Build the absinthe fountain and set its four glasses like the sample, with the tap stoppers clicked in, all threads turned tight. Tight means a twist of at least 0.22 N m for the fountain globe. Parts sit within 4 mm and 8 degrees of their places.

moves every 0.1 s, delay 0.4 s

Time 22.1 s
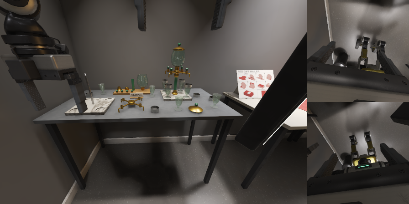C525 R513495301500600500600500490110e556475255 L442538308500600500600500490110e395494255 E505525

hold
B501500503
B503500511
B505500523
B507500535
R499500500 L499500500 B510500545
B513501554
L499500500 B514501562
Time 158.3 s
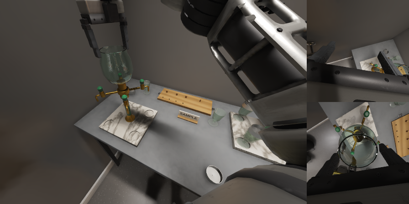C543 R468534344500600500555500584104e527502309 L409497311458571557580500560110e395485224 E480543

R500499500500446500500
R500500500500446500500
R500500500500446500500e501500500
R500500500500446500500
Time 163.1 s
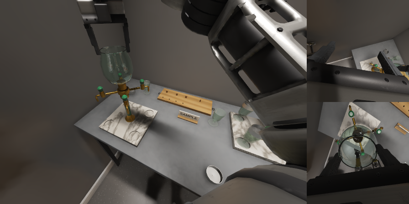C543 R468534344500600500599500516090e527502309 L409497311458571557580500560110e395485224 E480543

R501499499500553500500e499495498
R500499499500553500500
R500499499500554500500
R500499499500554500500e499495496
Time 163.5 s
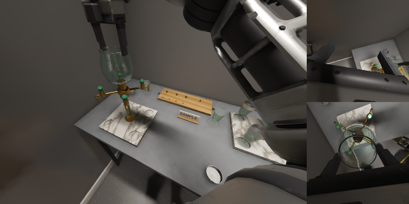C543 R468534344500600500581500441090e528500308 L409497311458571557580500560110e395485224 E480543

R500499499500541500500
R500499499500520500500
hold
hold
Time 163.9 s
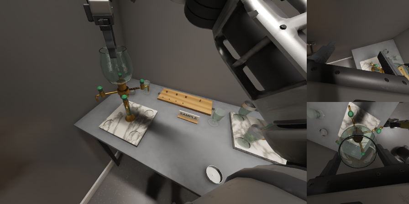C543 R468534344500600500515500401090e527499308 L409497311458571557580500560110e395485224 E480543

hold
R500499499500500500500
R500499499500500500514
hold
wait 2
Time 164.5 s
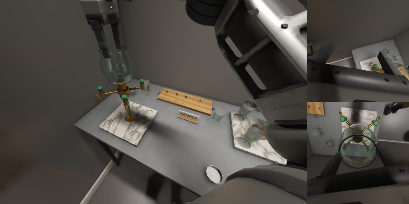C543 R468534344500600500487500401090e527498307 L409497311458571557580500560110e395485224 E480543

R500501501500488500500
R500501501500467500500
R501500500500452500500e501502503
R501500500500447500500
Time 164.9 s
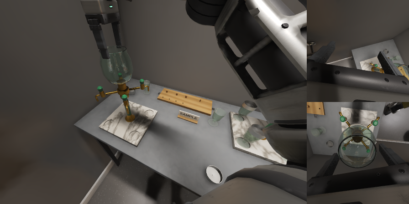C543 R468534344500600500487500401104e527498307 L409497311458571557580500560110e395485224 E480543

R500500500500446500500
R500501500500446500500e498502502
R500500500500447500500
R500499500500447500500
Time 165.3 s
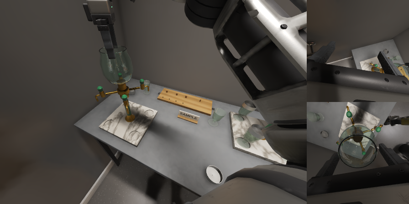C543 R468534344500600500528500404104e527499307 L409497311458571557580500560110e395485224 E480543

R500500500500446500500
R500501500500446500500e499502502
R500500500500446500500
R500499500500447500500
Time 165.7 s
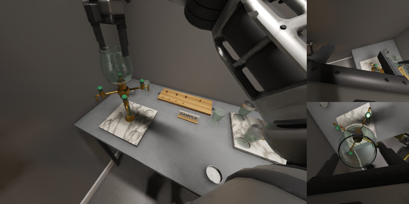C543 R468534344500600500588500452104e528500308 L409497311458571557580500560110e395485224 E480543

R500500500500447500500
R500501500500446500500e499501500
R500500500500446500500
R500499500500446500500
